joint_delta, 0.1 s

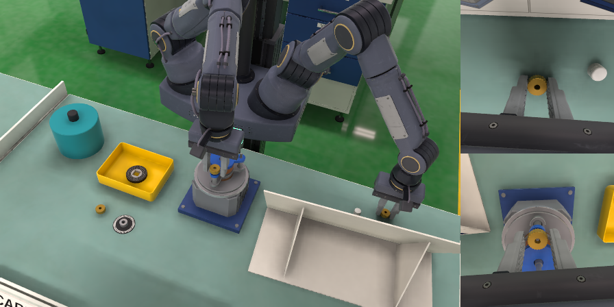R joints -65 66 -59 60 34 84 16, 488 113 176, 0 0 -100, 5 -100 0, 31. L joints 11 33 -53 98 21 44 -67, 326 534 16, 0 0 -100, 1 -100 0, 24. Torso joints 478. Base. Camera 1066 334 916, -64 -21 -74, -36 93 4

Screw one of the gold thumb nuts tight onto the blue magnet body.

R517477558498446485237500 L500500500500500500500477 B500500500
